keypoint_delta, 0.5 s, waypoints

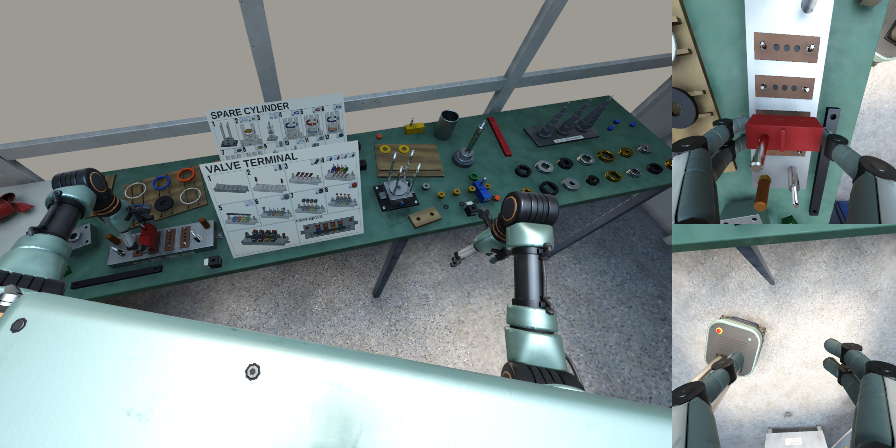R 365 665 282, 0 100 0, 98 0 19, 88, tips 0 -53 146, 12 52 147, -12 52 147. L -564 713 376, 1 100 -2, 22 -2 -98, 71, tips 0 44 146, 12 -44 147, -12 -44 147. Base. Camera 788, 0 86 51, 100 0 0

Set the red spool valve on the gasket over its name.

R500500500496500499505500500t500500500i500500500m500500500 L500520500497500514503499486t500488499i500510499m500510500 B500500500
